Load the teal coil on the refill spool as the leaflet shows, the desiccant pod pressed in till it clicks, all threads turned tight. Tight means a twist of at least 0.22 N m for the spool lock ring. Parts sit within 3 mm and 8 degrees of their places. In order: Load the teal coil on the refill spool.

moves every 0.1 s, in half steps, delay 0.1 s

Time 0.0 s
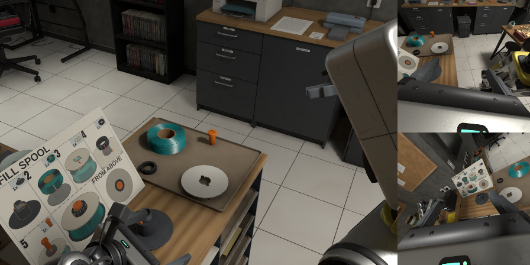C536 R559603429406531511524542587110e648634462 L487646366555544571572518433110e489665280

hold
R500506500 L500506500
R500520500e502520499 L500520500e500518500
R500534500e498534501 L500534500e500536500
R500540500e498542501 L500540500e498542501
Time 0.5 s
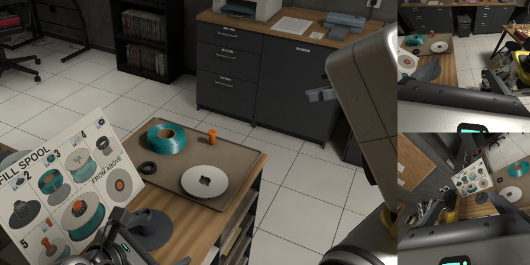C536 R559607429406531511524542587110e649636462 L487649366555544571572518433110e490667280

R500534500e497536502 L500534500e497536499
R500522500e498524501 L500522500e497524499
L500508500
hold
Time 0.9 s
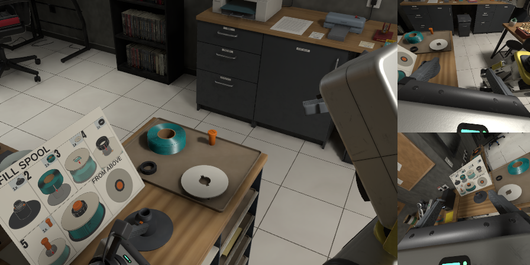C536 R559613429405531511524543587110e648644462 L487655366555544571572518433110e489675280

hold
hold
hold
B501500503
B503500513
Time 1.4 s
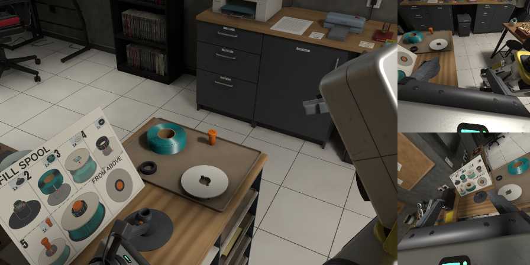C536 R559613429406531511524543587110e648644462 L487655366555544571572518433110e489675280

B506500527
B510500542
L499500498 B513501554
R497500499 B515501563
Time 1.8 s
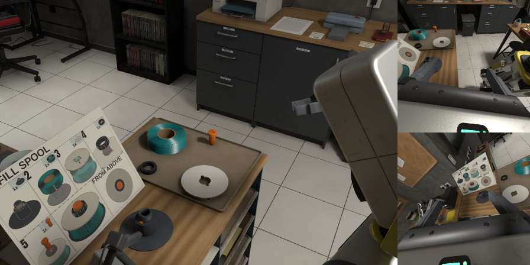C536 R551613428405531504517542589110e638644467 L484655360550544575577518439110e493675274

B516501568
B516501570
L500500500 B515501569
B514501564
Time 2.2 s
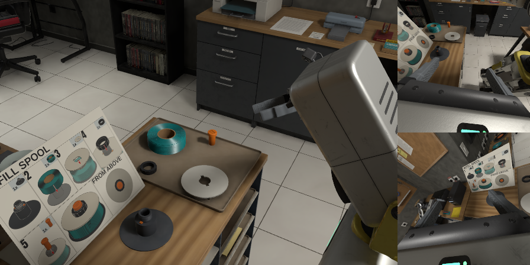C536 R529613422406531484499543590110e606644478 L478655342533544583588518456110e504675259

R500500500 B513501555
B510500543
B507500529
R503500501 L501500502 B503500514
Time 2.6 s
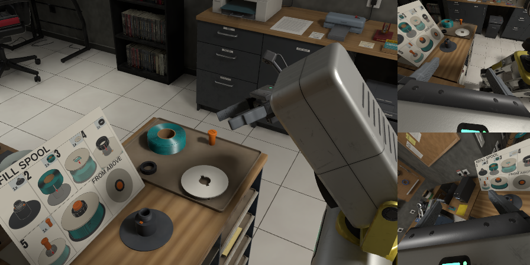C536 R512613414410531469484543589110e579644482 L476656326519544588594518471110e516675249

R504500502
hold
hold
hold
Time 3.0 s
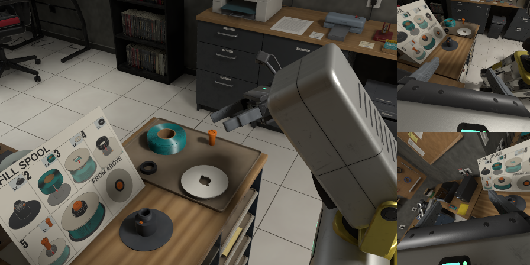C536 R511613413411531467481542589110e576644483 L476655324517544588595518473110e518675248

R489510524503504498497
R478522550507510496492
R467534577508514495500
R459544594510516493494
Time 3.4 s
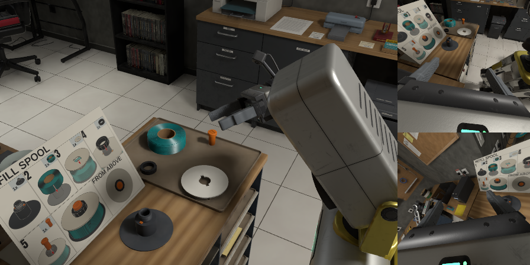C536 R509615418410533470485541590102e579646483 L476655324517544588595518473110e518675248

R455552603512518492500
R455556606513520491496
R456562605512522490500
R457566602511522488496
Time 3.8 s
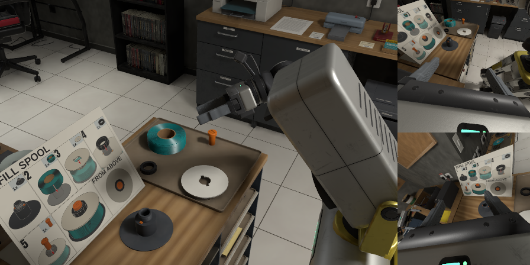C536 R499626440410540485499533594092e591650484 L476655324517544588595518473110e518675248

R459570601511520488500
R459574598511520488496
R460578596508520487500
R460580593508520487497
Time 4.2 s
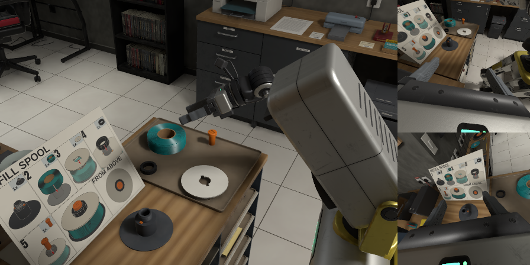C536 R490641462413549503516524596084e595652483 L476655324517544588595518473110e518675248

R461580594508522487500
R461578594508522487496
R462580592508520487500
R462580592510520486497
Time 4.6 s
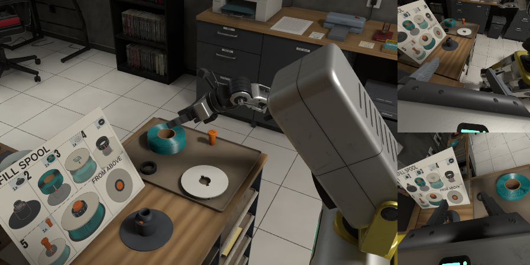C536 R481659483420557519533516593077e590658482 L476655324517544588595518473110e518675248

R462578592510520486500
R461576590508520487497
R461576590510520489500
R461576590510520489497
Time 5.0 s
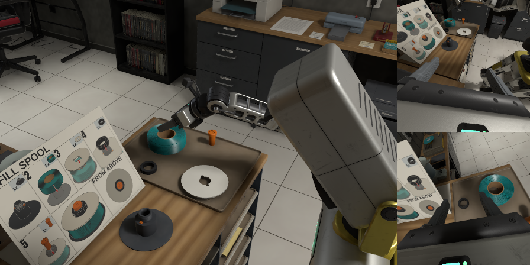C536 R473676504430563534547505588071e580664480 L476656324517544588595518473110e518675248

R463572586510520489500
R466566580508518490500
R472552564506514491500
R478534543506510494500
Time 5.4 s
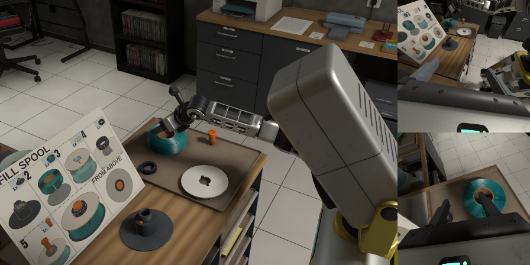C536 R466693523442566547559495580068e566667475 L476656324516544588595518473110e518675248

R485516521503506498500
R493504507502504499497
R497500502501502502497
hold
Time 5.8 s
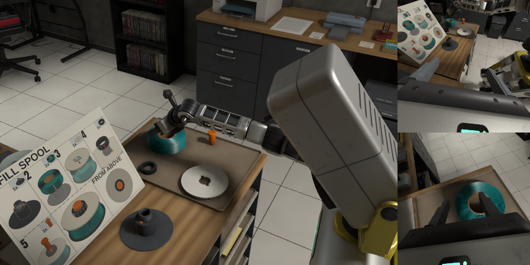C536 R463698529447567552563491577065e559666472 L476656324517544588595518473110e518675248

R499498498500500500500
hold
hold
R500500500
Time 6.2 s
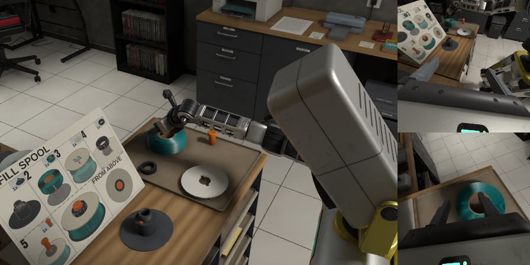C536 R463698529446567552563491577065e559666472 L476656324517544588595518473110e518675248

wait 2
R493518497
R488534493
R490540492
R495536496
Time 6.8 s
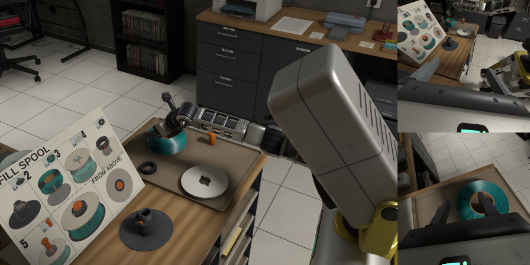C536 R462702529446567552563491577065e557667471 L476656324517544588595518473110e518675248

R496532498
R498526501
R500516500
R500508500500500500460
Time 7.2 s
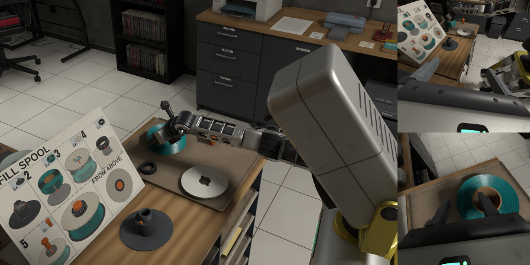C536 R461709528446567552563491577065e556669469 L476656324517544588595518473110e518675248

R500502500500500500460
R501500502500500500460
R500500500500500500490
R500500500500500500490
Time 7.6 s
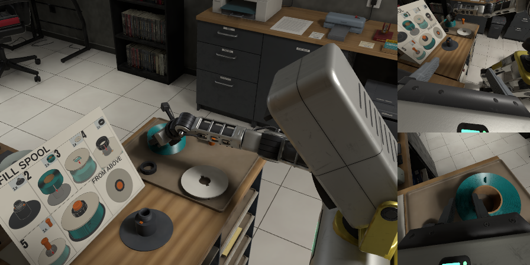C536 R461710528447567552563491577039e556670469 L476656324517544588595518473110e518675248

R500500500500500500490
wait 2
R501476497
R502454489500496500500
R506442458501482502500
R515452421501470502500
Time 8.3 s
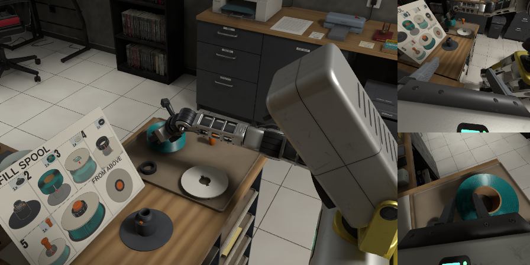C536 R461704526445567550561492579040e557669470 L476656324517544588595518473110e518675248

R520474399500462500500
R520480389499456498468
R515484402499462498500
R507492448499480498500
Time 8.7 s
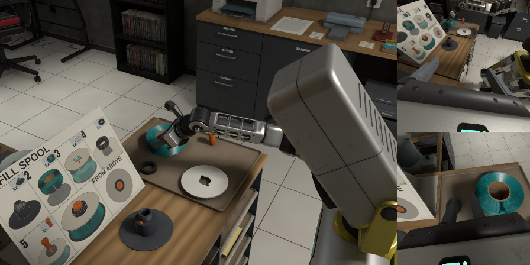C536 R465696504433566533536491593029e572670476 L476655324517544588595518473110e518675248

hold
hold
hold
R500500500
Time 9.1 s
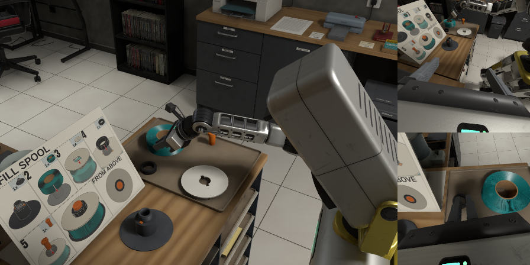C536 R466696501431567529531491595000e574669477 L476656324517544588595518473110e518675248

hold
R498500516500506500518
R491502542500518500500
R484504570500528500539
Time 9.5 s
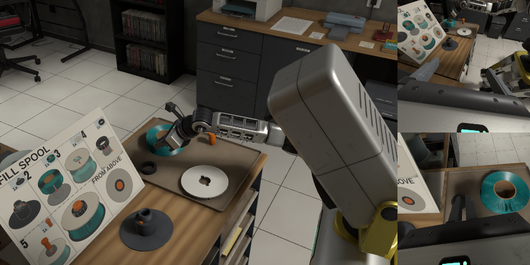C536 R465696503432567531535491593018e574669476 L476655324517544588595518473110e518675248

R479506592500538500500
R482504593502538499517
R486504574502532499500
R493502548501522502500
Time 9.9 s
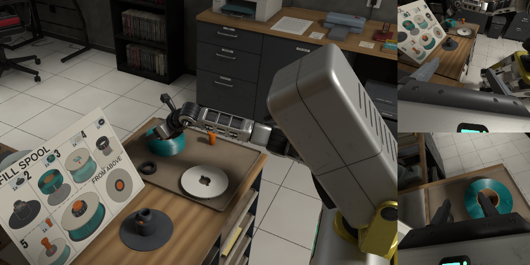C536 R461697521443567547557491581064e562668473 L476656324517544588595518473110e518675248

R496500524501510502500
R499500510
hold
hold
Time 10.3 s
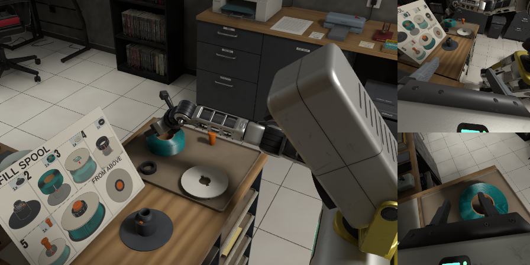C536 R461697526446567552563491577064e557667471 L476656324517544588595518473110e518675248

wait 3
R500518500
R499538498
R499544498
R502540499500502500500
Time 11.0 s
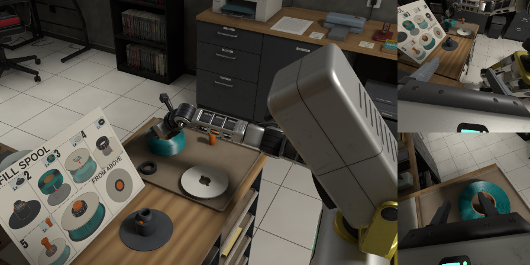C536 R460701526446567552563491577064e557668470 L476655324517544588595518473110e518675248

R502532499
R500528500
R500518500
R500508500500500500460
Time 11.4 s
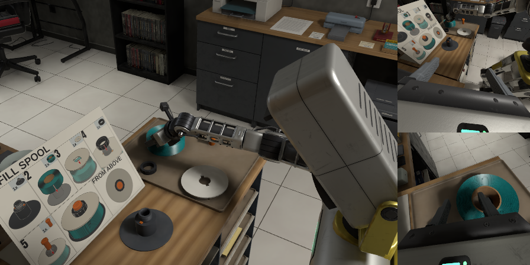C536 R461709526446567552564491577064e556670469 L476655324517544588595518473110e518675248

R500500500500500500460
R501500502500500500460
R500500500500500500490
R500498500500500500490
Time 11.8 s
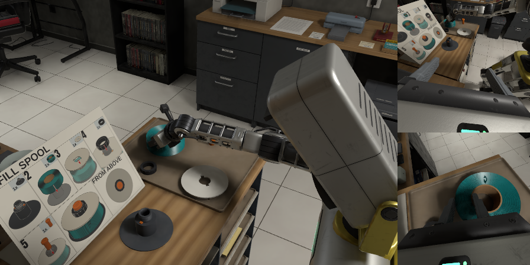C536 R461710526447567552563491577040e556671469 L476656324517544588595518473110e518675248

R500498500500500500490
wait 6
R501470497500498500500
R502444484500494500500
R508438442501478502500
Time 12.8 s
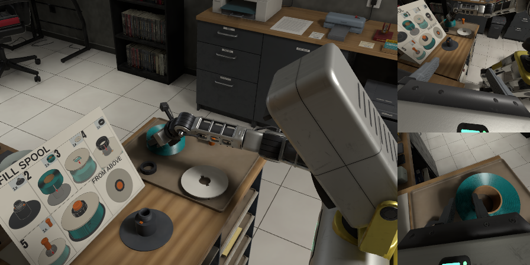C536 R461707526446567551563492578039e557670469 L476656324517544588595518473110e518675248

R515452399503460501500
R519462380502452499500
R520464373502448499500
R520464370503448501500
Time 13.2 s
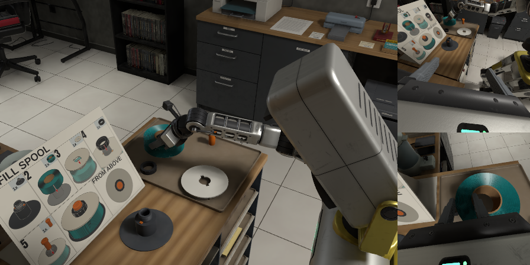C536 R464697504434567533538492592039e570670475 L476655324517544588595518473110e518675248

R520464370503448501500
R510462376502448499500
R494460389502450499500
R480460418501460502500
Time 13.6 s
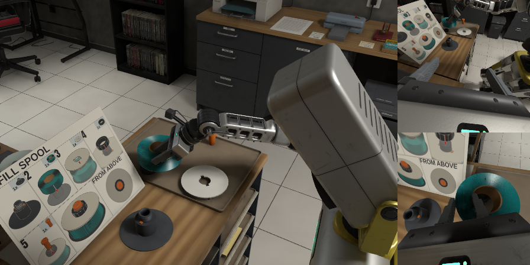C536 R467690477426567506500492600039e578668478 L476655324517544588595518473110e518675248

R472466446502472503500
R478478474502484503500
R491488489
hold
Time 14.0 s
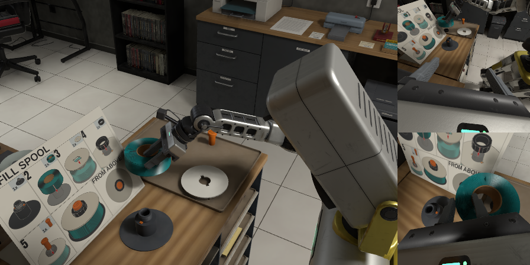C536 R462684466426567492482492598039e572667477 L476656324517544588595518473110e518675248

R500496500503500501500
hold
hold
hold
R501498476
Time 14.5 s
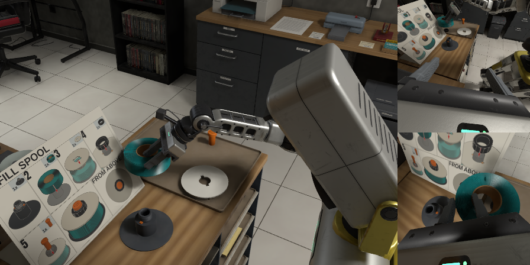C536 R462684466426567492482491598039e572667477 L476656324517544588595518473110e518675248

R504498447
R507500419500500500500
R508500406497498499500
R508502402497498499500
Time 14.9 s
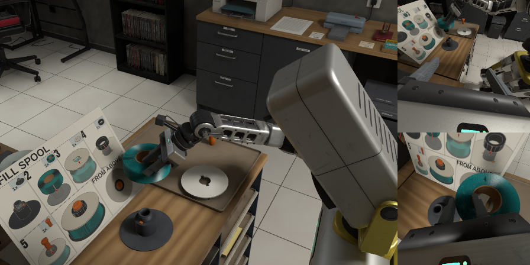C536 R463685456426567493482491598039e570668476 L476656324517544588595518473110e518675248

R508502402497500499500
R508502399497500499500
R507502405497498499500
R506516429497498499500
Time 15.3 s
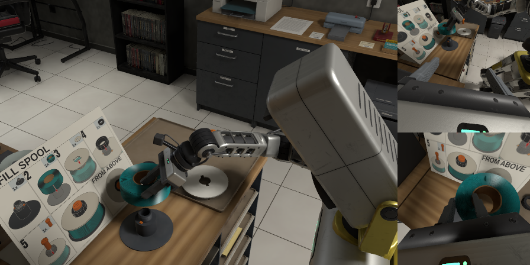C536 R464686434427568490482495598039e564673472 L476656324517544588595518473110e518675248

R505530456497500499500
R502538482497500499500
R501536494497500499500
R501528502
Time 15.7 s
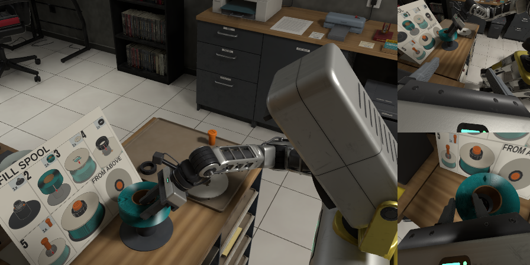C536 R465692423428568488482498598039e561677468 L476656324517544588595518473110e518675248

R501516502500500500500
R501506502
R500502500
R501500497
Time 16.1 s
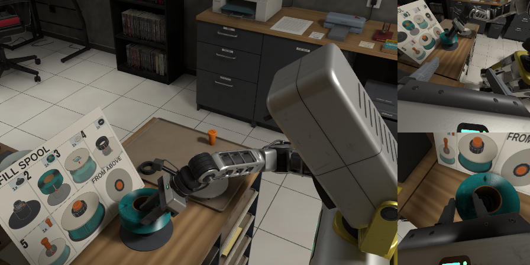C536 R465696423428568487482500598039e563679467 L476656324517544588595518473110e518675248

R501498494
R503498493
R502498496
R502504496506500501500
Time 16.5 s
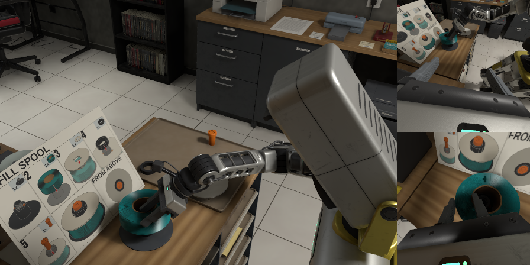C536 R465697423428568487482500598039e563680467 L476656324517544588595518473110e518675248

R502508496509500503500
R502512496512500504500
R501514497511500502500
R502510499508500502500
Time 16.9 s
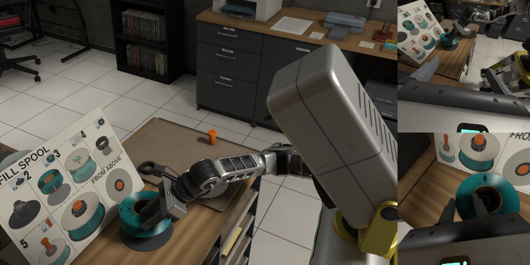C536 R465699422427568490482495598039e563681466 L476656324517544588595518473110e518675248

R500504500506500501500
hold
hold
hold
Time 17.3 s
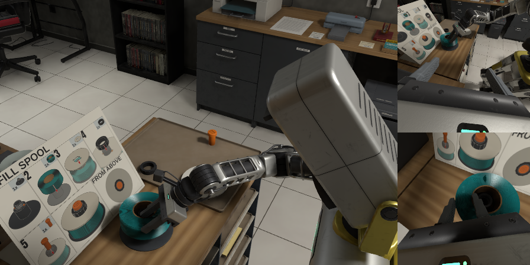C536 R465701421427568493482491598039e563682465 L476656324517544588595518473110e518675248

R503510501504500502500
R502524499
R502530499
R502522499503500501500
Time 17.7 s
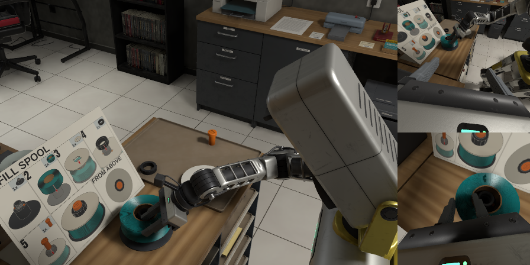C536 R465705421427568493482490598039e563683465 L476656324517544588595518473110e518675248

R502512499
R500506500501500502510
R500500500501500502504
R503500501502500499500
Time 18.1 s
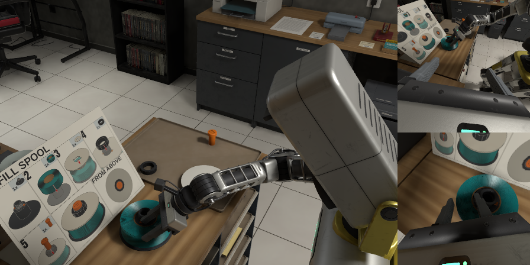C536 R465708421426567493482490598049e564684464 L476656324517544588595518473110e518675248

hold
hold
R500502500
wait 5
R500502500
hold
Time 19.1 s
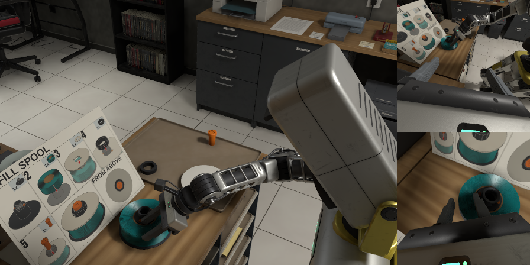C536 R465708421427568494482489598043e564684464 L476656324517544588595518473110e518675248

hold
hold
R502474499
R505450504500500500504e491474515
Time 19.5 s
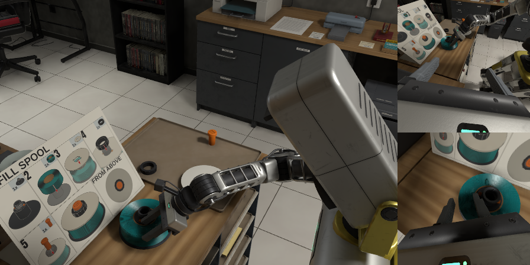C536 R465708421427568494482489598043e564684464 L476656324517544588595518473110e518675248

R520450537496498498500
R535464575493494497504
R546474599491492497500
R548484607488492496503
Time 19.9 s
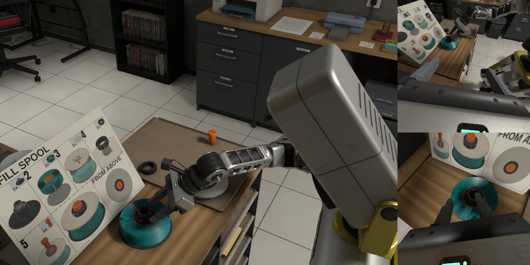C536 R471698432428569490479493597051e569677471 L476656324517544588595518473110e518675248

R549492609488492496500
R551498610491492497503
R549508609490492495500
R548518607490492495500
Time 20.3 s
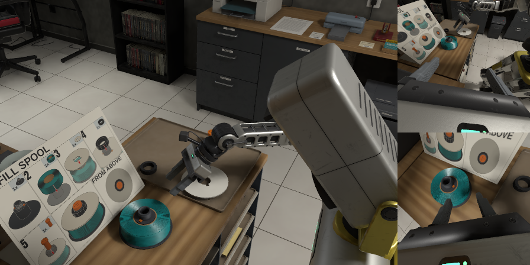C536 R482696456431569480473501596057e589665480 L476655324517544588595518473110e518675248

R550528606490492495500
R549534604490492495500
R546536599491492497500
R542536590491492497503
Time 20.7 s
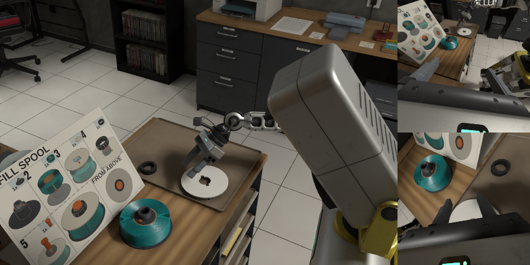C536 R493703480435570470468510594057e599659481 L476655324517544588595518473110e518675248

R533530569493492497500
R523520547496494498500
R512510526
R504504509
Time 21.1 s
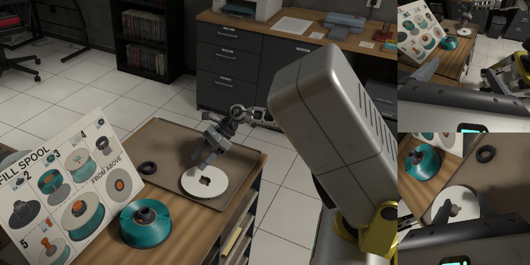C536 R500708493438569464464515592060e598662481 L476656324517544588595518473110e518675248

hold
R501502502
hold
hold
hold
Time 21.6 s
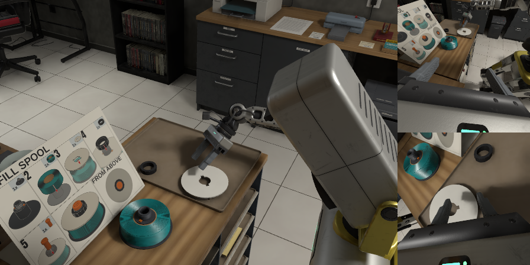C536 R500709494438570464464515592060e597662481 L476656324517544588595518473110e518675248

R502518503
R503536505
R502538503
R501530502
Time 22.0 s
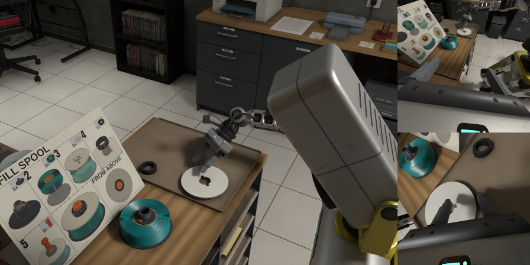C536 R500714495438570464464515592060e597664480 L476656324517544588595518473110e518675248

R502520499
R500512500
hold
R500502500499500498460
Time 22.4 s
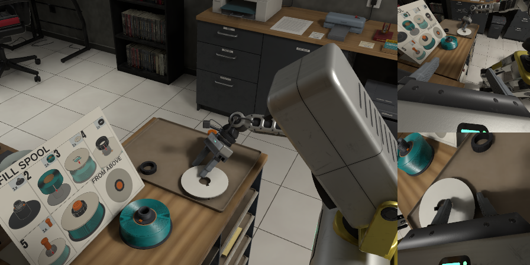C536 R500718495438570464464515592060e596666479 L476655324517544588595518473110e518675248

R501500497499500498460
R501500497500500500460
R502500499500500500490
R500500500500500500490
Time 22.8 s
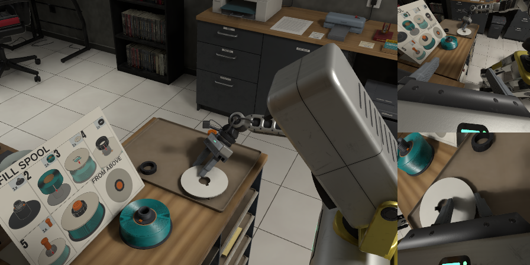C536 R500717494438570464464516592049e596666479 L476656324517544588595518473110e518675248

R500500500500500500490
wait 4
R498472497500502500500
R496448486500504500500
R487448451500510500500
